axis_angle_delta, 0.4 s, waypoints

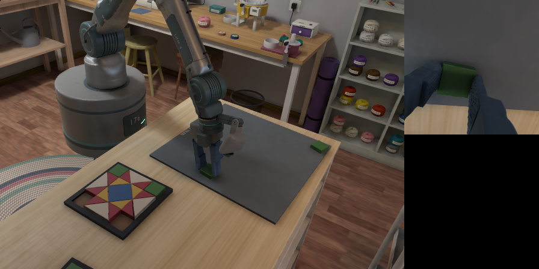R 603 -223 31, 20 -4 -98, 96 -21 21, 41. Base. Camera 874 -935 676, -34 75 -57, 89 45 6

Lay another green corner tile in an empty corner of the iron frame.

position: -0.1 -0.2 1.4; gripper: 3.7
base: 0.0 0.0 0.0
